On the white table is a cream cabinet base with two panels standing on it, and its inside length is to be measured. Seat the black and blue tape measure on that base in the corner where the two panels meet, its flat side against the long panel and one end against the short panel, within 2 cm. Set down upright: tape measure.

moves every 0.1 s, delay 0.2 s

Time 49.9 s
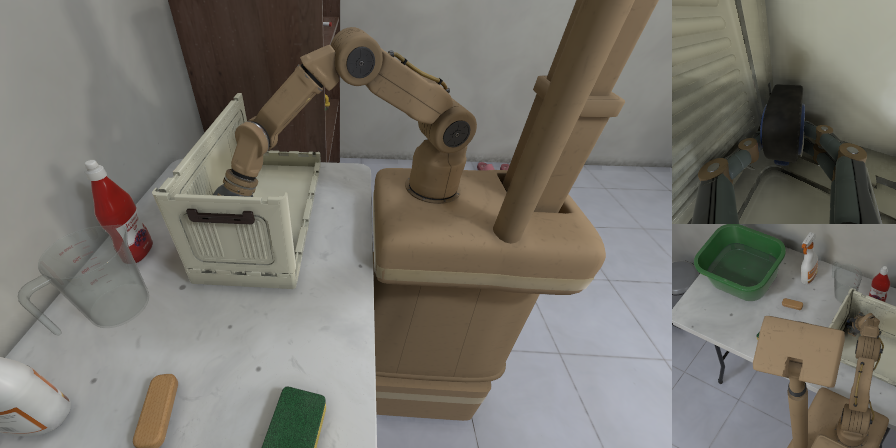C540 R441616370459585468591542495031t500477622i510523623m490522623e508537397

hold
hold
R501498501t500500499i500502500m500502500
R501495502t500498500m500503500
R502492503t500495500i500504500m500505500
R503491504i500502500
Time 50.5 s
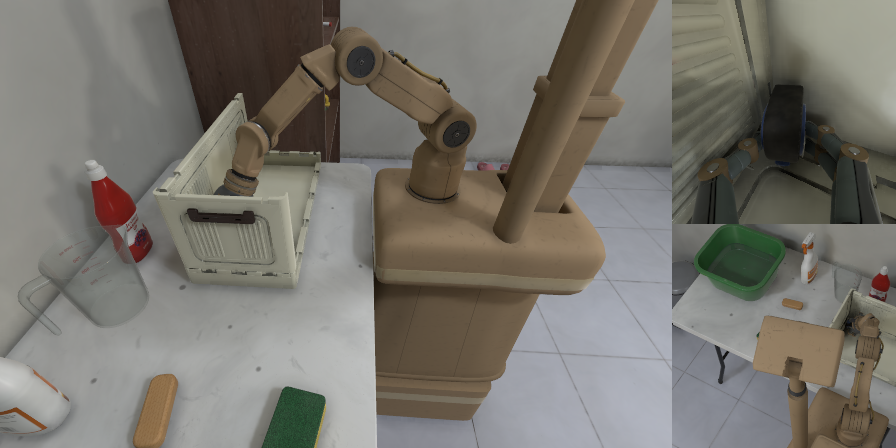C540 R442615370459585468591542495033t500476621i510524623m490523623e508536397

R503491505t500493501i500505500m500506500
R503489506t500497501i500503500m500503500
R506485508t500494500i500506500m500506500
R510480509t500498500i500503500m500503500
R515474511t500493500i500508500m500508500
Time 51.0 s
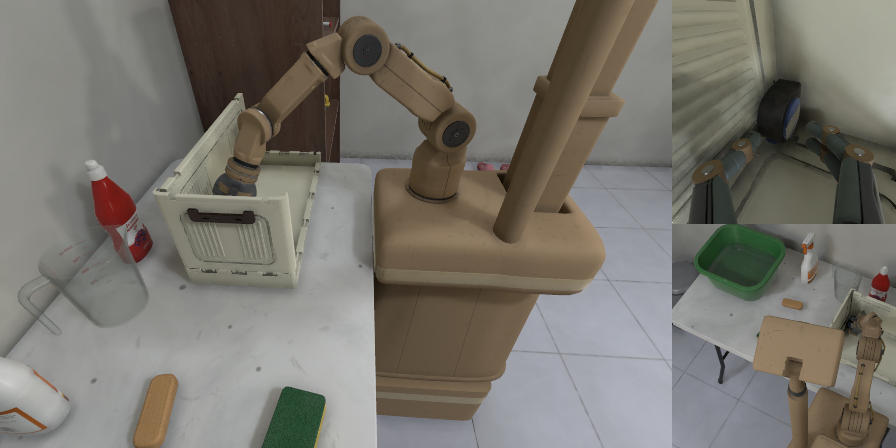C540 R444608373459585468591542495048t500468622i510530623m490531623e512532399

R520469515t500489500i500512500m500512500
R524466518t500484500i500516500m500516500
R526467518i500513500m500513500
R522474516
R516482512t500497500
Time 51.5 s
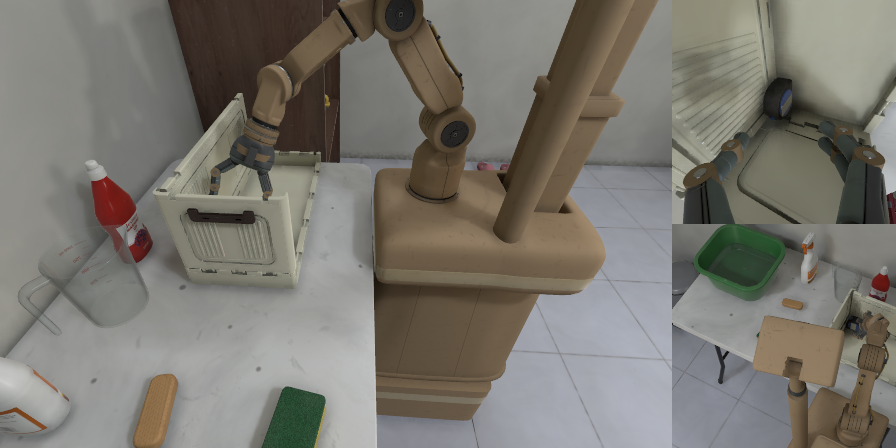C540 R455592381458585468590542495079t500453622i510546623m490546624e526520404

R508491506
hold
hold
hold
hold
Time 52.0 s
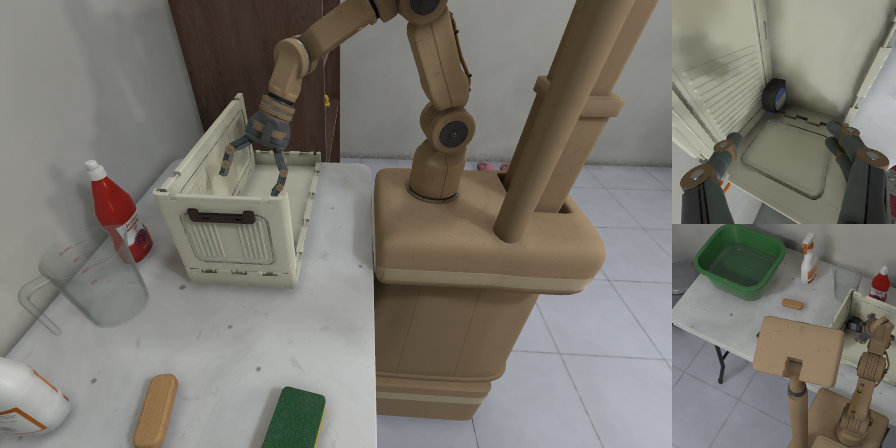C540 R460587383459585468591542495085t500450622i510549623m490549624e532517405

hold
hold
hold
hold
hold
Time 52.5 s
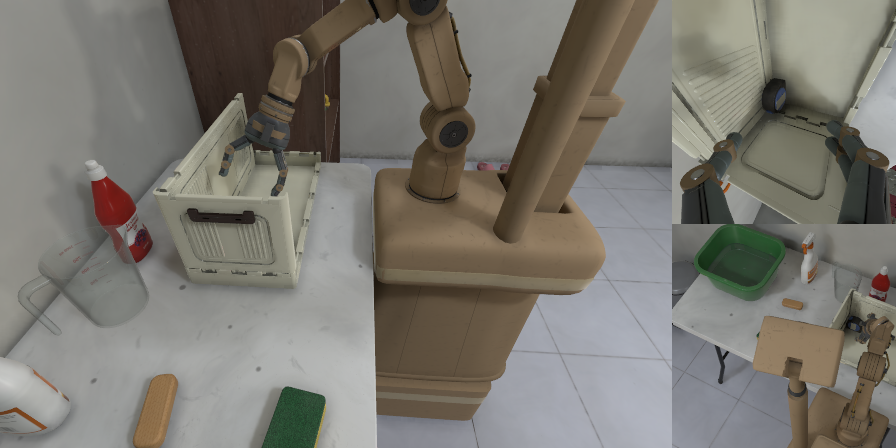C540 R460587383459585468591542495085t500450622i510549623m490549624e532517405

hold
hold
hold
hold
hold
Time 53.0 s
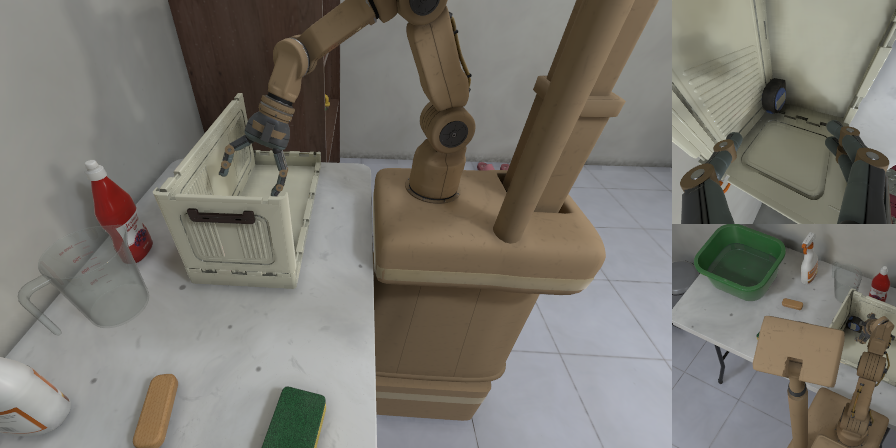C540 R460587383459585468591542495085t500450622i510549623m490549624e532517405

done
